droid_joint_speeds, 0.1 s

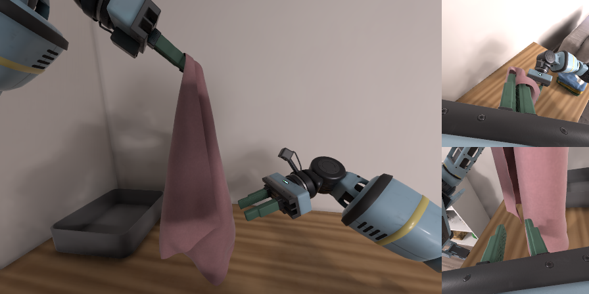R joints 119 26 -63 76 141 -74 -62, 555 -4 1003, -33 89 -30, 94 34 0, 31. L joints 155 30 -52 75 97 -87 -1, 556 123 1303, 57 -64 -51, -80 -58 -16, 3. Torso joints 255. Base. Head 8 12. Camera 252 13 1209, 97 14 -21, 14 -99 0

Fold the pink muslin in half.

[-0.10, -0.13, -0.03, 0.15, -0.14, 0.24, 0.07, 0.71, 0.00, -0.01, 0.00, 0.00, 0.00, 0.00, 0.00, 1.00, 0.000, 0.000, 0.000, 0.00, 0.00, 0.00]
